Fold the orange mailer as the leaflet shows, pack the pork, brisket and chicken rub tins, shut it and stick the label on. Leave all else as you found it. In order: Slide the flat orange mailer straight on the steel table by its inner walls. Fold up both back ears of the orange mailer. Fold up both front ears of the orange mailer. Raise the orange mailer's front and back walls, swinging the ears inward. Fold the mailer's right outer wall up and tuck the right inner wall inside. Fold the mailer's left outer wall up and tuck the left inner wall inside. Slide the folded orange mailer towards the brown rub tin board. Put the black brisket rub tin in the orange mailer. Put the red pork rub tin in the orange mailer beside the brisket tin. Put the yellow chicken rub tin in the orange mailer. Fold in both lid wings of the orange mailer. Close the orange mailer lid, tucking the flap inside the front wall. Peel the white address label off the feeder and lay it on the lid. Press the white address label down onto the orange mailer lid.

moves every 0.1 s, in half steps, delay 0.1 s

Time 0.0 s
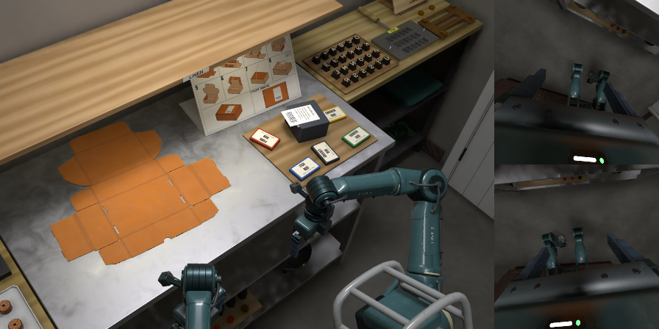C549 R562808452500600500567500574110e634766470 L493797384500600499567500574110e498755311

hold
B503501499
B512504496
B524507492
B535510489
B544513486
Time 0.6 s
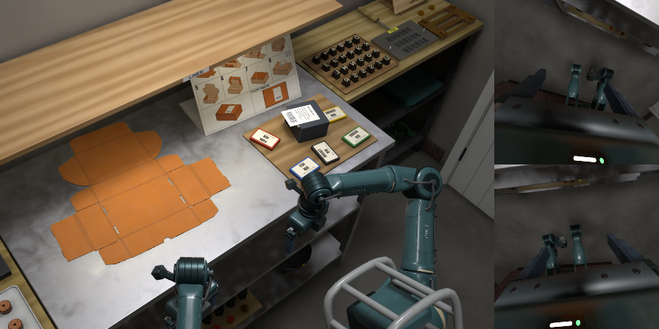C549 R557808456500600500568500573110e631766472 L487797389500600500569500573110e493755315

B552515483
B558517482
B561517481
B561517480
B558516481
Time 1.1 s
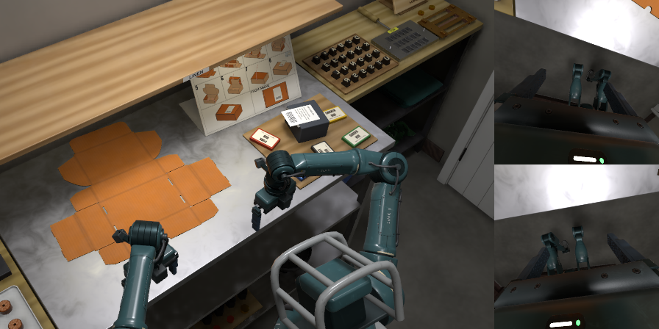C549 R535808473500600500573500568110e611766484 L461797411500600499573500568110e464755336

B554516483
B549514484
B540511487
B530509490
B518506494
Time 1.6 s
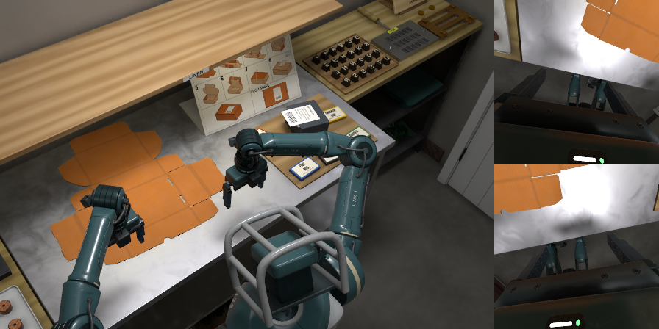C549 R518809490500600500577500564110e593766497 L440797433501600499577500563110e436755358

hold
hold
hold
hold
hold
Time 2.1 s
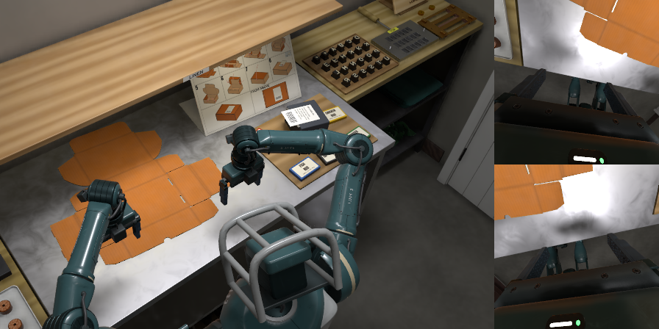C549 R516808491500600500578500563110e590766499 L438797434500600499578500563110e432755362

hold
hold
R477522519500502502460 L485534529500502498460
R456544541497506503460 L472566561503506497460
R445554551497506503460 L465580574503506497460e482524560
R448552550497506503460 L465578572502506498463e478534563
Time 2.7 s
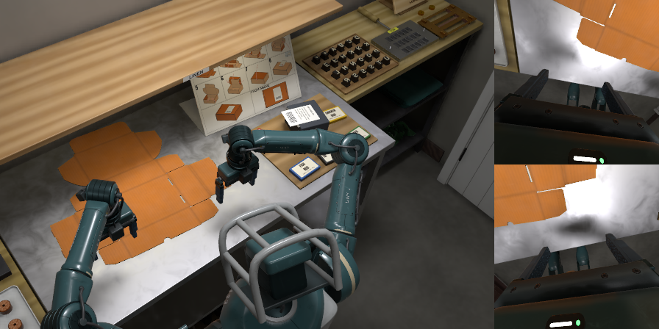C549 R511813496499600499579501562100e587768501 L435804441502600500579499561097e430758367

R449550546499506504500 L468578571504506499500e473546564
R449554546499506504500 L468580571505506497500
R457562535499506504500 L474584562505506497500
R466566523499506504500e473522510 L482584551505506497500
R479554512499506504500 L491568531502506498500
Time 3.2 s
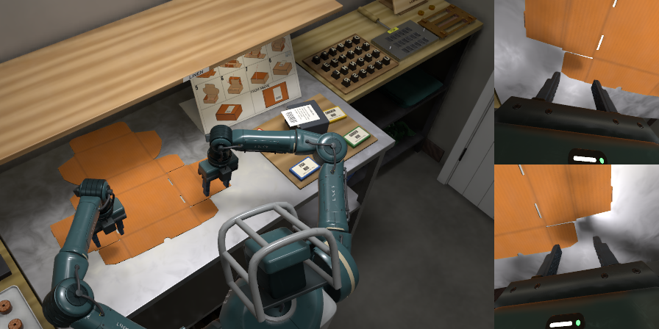C549 R498829508496600497582505557060e575774505 L426826460505600502582495557060e425769384

R491534502499504504500 L499546512
R500518498 L503522503502502500500
hold
hold
hold
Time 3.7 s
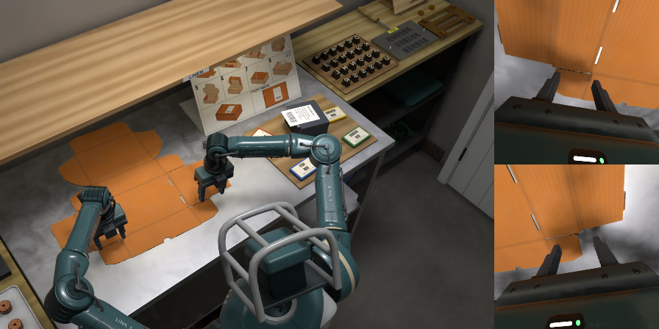C549 R495837509494600496584507554060e574777507 L426837464506600504584493554060e423774388

hold
hold
R503518488 L502518484
R504536480 L504534472500498500500
R502536484 L504536480
R499526494500498500500 L503528495e498504500
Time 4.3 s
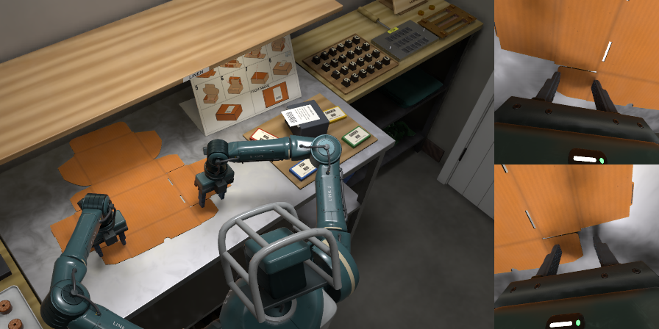C549 R496842507494600497583507555060e574778507 L426842461505600504583493555060e421775386

R498516500 L502522500e501502504
hold
R498510502498500500500
hold
R496510499 L504518501
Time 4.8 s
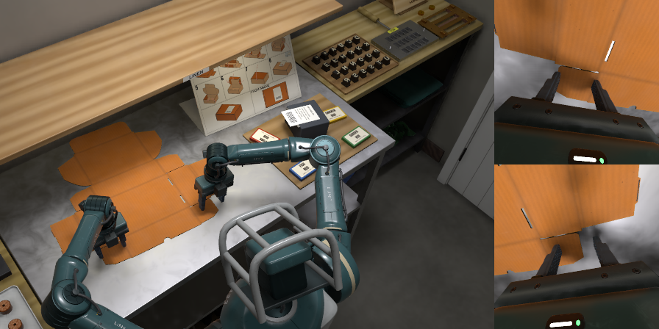C549 R496844506494600497583506555060e573779507 L426842461504600504583495555060e422774386

R488506491 L518512504501498494500
R480504481 L531504507
R480500481 L529502507
R493498486 L516500502
R511496480497498503500e515490497 L528498484501498496500
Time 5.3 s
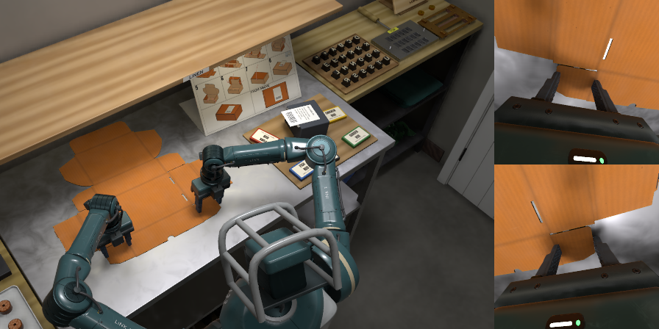C549 R493844504495600497583506555061e571779507 L430842461504600503583494556060e422774386

R527494471500496502500 L542496467501496496500
R538494468500494502500 L549494458502494498500
R540498466500494500500 L549496456500494498500e502480464
R540498468498494500500 L549498456500494498500
R538498468498494500500 L547498455500494500500
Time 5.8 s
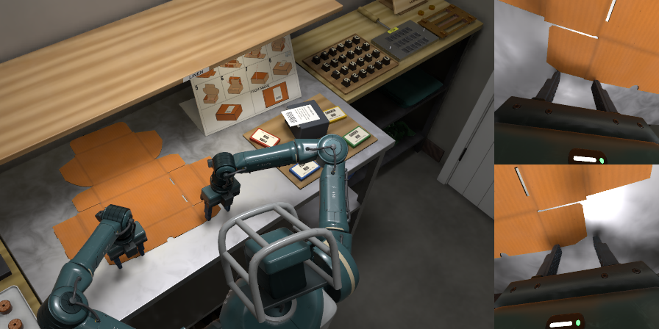C549 R502843496494600496580507559060e578777506 L442841451506600504580493559060e422770379

R538498468500494500500 L547498455500494500500
R536498469 L546496459
R521490480498498502500 L528490476500498498500
R504480493495498503500 L512480494501498494500e503492488
R493466494495498505500 L509464506504500491500e503492488
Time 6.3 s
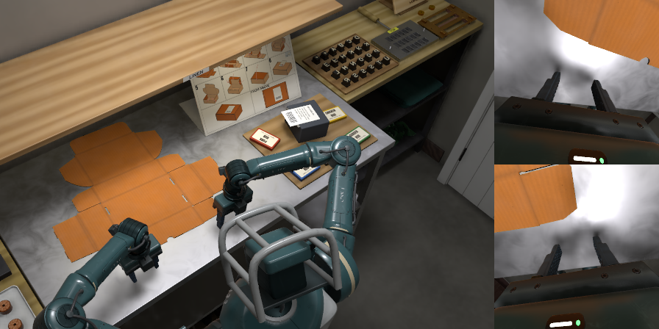C549 R510841488493600495578509562060e587777506 L452839442506600506578492562060e423767371

R486454489492500508500 L513452513508500490500e503494486
R480452481491500512500 L521452517508500490500
R479458483491500512500 L519460517508500490500
R510490510492500508500e531510499 L487490493506500491500
R540526534494500507500e559530501 L458524466506500493500
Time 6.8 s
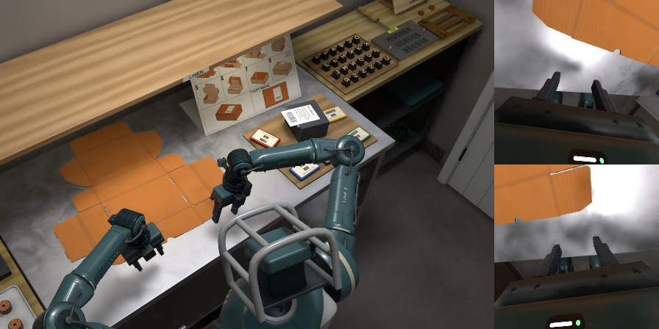C549 R506830486484598488576520562060e588776505 L455828445515598513577480561060e423766369

R533550526494500507500 L467550472506500493500
R510558508495500505500 L490558492506500493500
R489540493495500503500 L510540510503500495500
R478510481497500505500 L524510520503500497500
R474478478494500509500 L526478520508500494500e506488512
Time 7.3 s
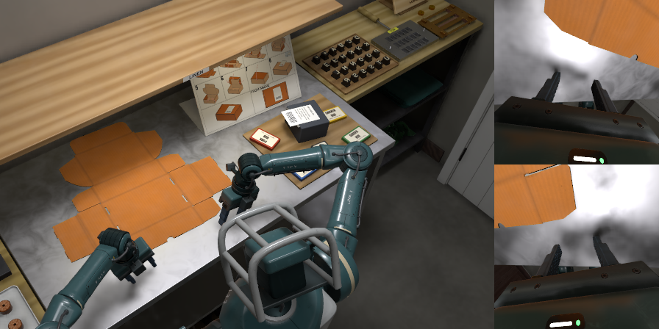C549 R510841489479596483575527560060e597783506 L452839442521596517575473560060e418775362

R474458480491500512500 L524458520511500488500
R470450477488500516500 L528450523512500484500
R467454474486500517500 L533454528515500481500
R467464474483500521500 L533464528517500479500
R469478475480500524495 L531478525519500478495
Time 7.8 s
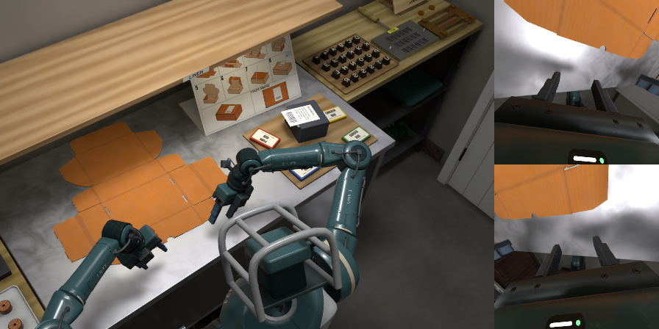C549 R502830482466590473570543557060e595782507 L460828449534590527570456556060e419774363

R469494475480500524500e507518504 L533492526520500476500
R469506475483500521495 L531504525517500477494
R469518475486500517500 L530518523515500481500e492520506
R472528477487500513500 L528530521511500486500
R480536481492500508500 L525536518508500494500
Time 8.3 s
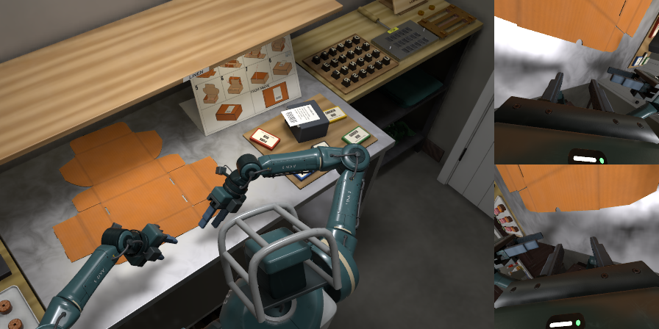C549 R493831475450577460560564548050e596788508 L468829455551576540560435548049e416780363

R483540486 L517540514503500497500
R490534492 L510534508
R497518497502500498504 L503518503498500502505
R505482505508500490500 L495482495492500510500
R516452512517500479506e485446486 L486450489485500521507
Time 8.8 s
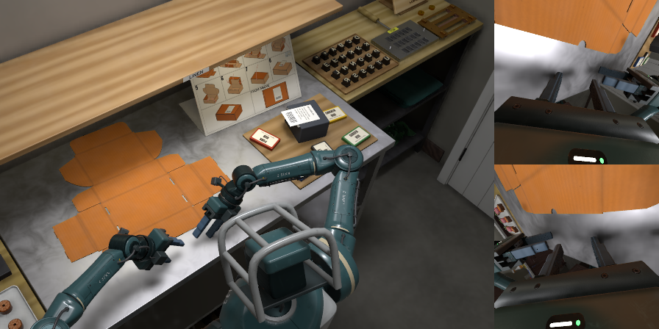C549 R490838473449576459559565547054e592791510 L472836458551576541559435547055e415783367

R528444521522500474500e489442483 L472446479480500526500
R542458532523500472500e500452484 L458458466477500528500
R553478545523500472500e510466484 L446478457475500529500
R559490554523500472500e515478487 L435490452477500528500
R546486576517500477500e512490492 L417488469483500521500
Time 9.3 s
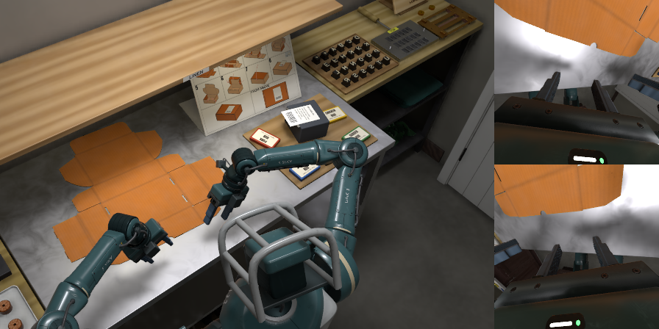C549 R501827481470592476572538558060e591779506 L461825449530592524572462558060e420771366

R528482593512500484500e507498497 L402484490486500515500
R524504602509500488500e503508503 L394504499489500514500
R526526604511500488500e503514507 L394526497491500512500
R528538605511500488500e498516508 L393538494491500512500
R527542600511500488500 L395542495489500512500
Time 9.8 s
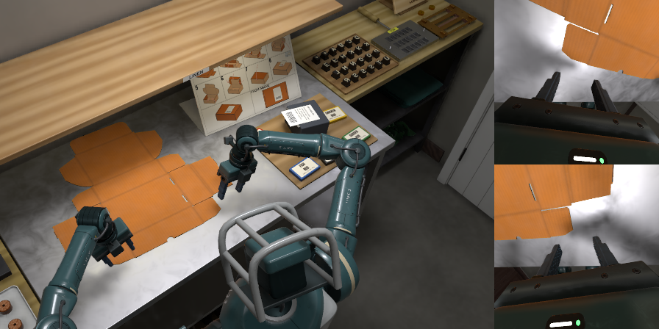C549 R510828507483598487576521561060e594779506 L434827446517598514576478561060e420771364

R524554594511500488500 L402554496489500514500e484534517
R517562578509500488500 L420564498491500514500
R507556543508500490500 L457556501493500511500
R498542510508500494500 L489542504496500507500
R497522497 L503522503
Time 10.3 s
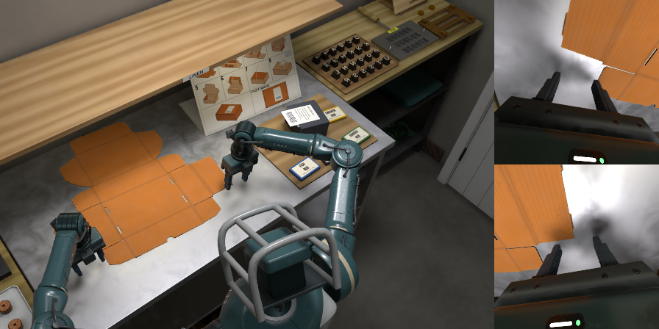C549 R514843526494600495578508562060e591784508 L414841446507600505578492562060e416779369

hold
R498506500
hold
R498502500 L500498500
R498486500 L500482502
R495470503 L496466507
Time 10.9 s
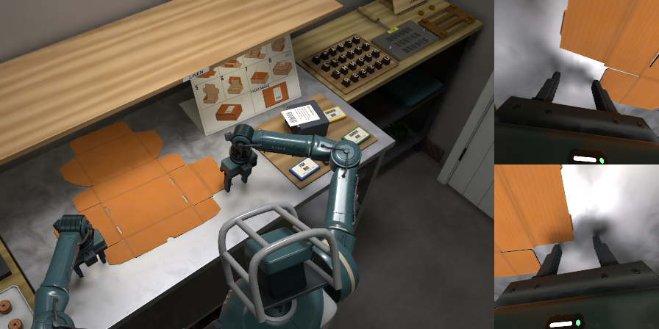C549 R514844526495600496578506562059e589784508 L415842446505600505578493562060e416779369

R481468522500502502500e476484499 L475468531498502500500
R465478545500504500500e452486502 L448480556498504500500
R456488558500506500500e442496503 L435490569500504500500
R457492556e436502504 L437494570500504500500
R462512543500504500500 L447510564500506502500
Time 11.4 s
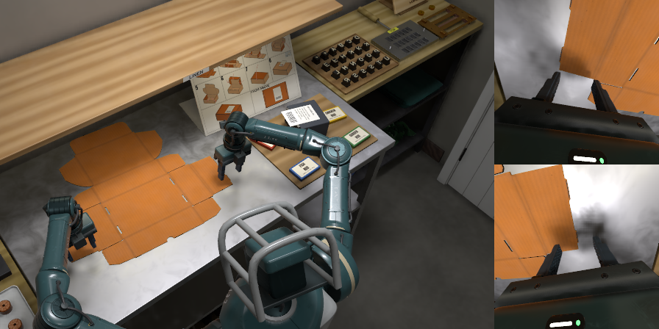C549 R508838534495600496580507560060e581782509 L405836457506600504579493560060e418779381

R468534532500506500500 L457528556
R480538516 L476536535502504502500
R493526503 L495532513
R498512498502502502500 L502518500502502500500
L500508500
